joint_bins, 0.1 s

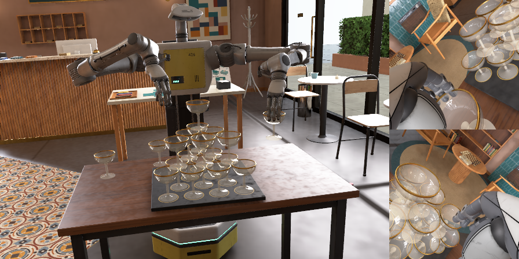R joints 68 58 -42 111 -115 85 -134, 596 -140 351, 0 0 -100, 96 27 0, 103, tips 9 -8 133, 24 110 136, 7 111 135, -12 111 131. L joints 50 81 -54 124 64 -52 36, 610 315 254, 0 0 -100, -90 43 0, 80, tips 11 -5 134, 25 -101 137, 6 -102 135, -11 -99 131. Torso joints 705. Base. Camera 1973 -175 609, -96 11 -27, 13 99 -6

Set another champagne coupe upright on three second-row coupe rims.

118 138 130 136 126 121 129 254 128 128 128 128 128 128 128 128 128 128 128 128 137 118 128 125 128 118 133 160 127 128 128 128 128 128 128 128 128 128 128 128 129 128 128 128
